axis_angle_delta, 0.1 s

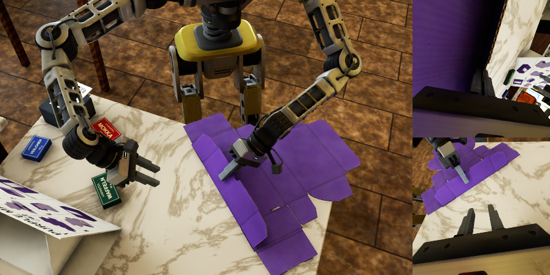R 494 -304 138, 12 69 -71, 98 -18 0, 30. L 471 -109 30, 17 -70 -70, 16 -68 72, 3. Base. Camera 1032 -309 987, -59 15 -80, 23 97 2

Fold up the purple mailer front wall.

right position: 0.0 0.0 0.0
left position: 0.9 -0.3 0.3; rotation: 0.43 0.11 0.89 8.9; gripper: 0.0
base: 0.0 0.0 0.0
